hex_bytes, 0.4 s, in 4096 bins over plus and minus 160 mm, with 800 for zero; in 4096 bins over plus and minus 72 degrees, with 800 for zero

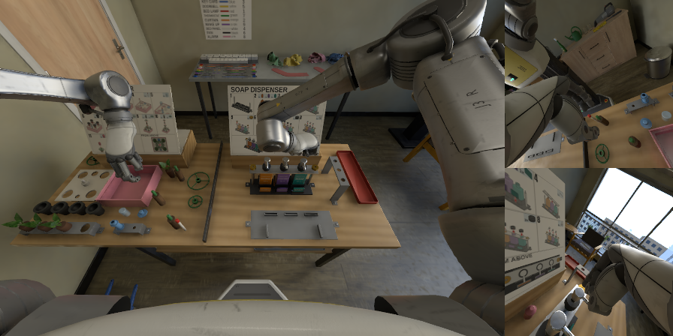R 202 466 457, 28 94 19, 90 -33 28, 0, tips 22 47 87, 19 51 134, 6 47 80, -11 43 71. L -367 412 332, 0 100 0, -20 1 98, 41, tips 14 -22 134, 26 -79 136, 6 -79 135, -11 -43 71. Base. Head 0 50. Camera 683, 0 77 64, 100 0 0

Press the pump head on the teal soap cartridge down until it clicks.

7EB7E18BF800800800FFF8008008008008008008008008008008008008047F77FC80080080099A800800800800800800800800800800800800800800800800800
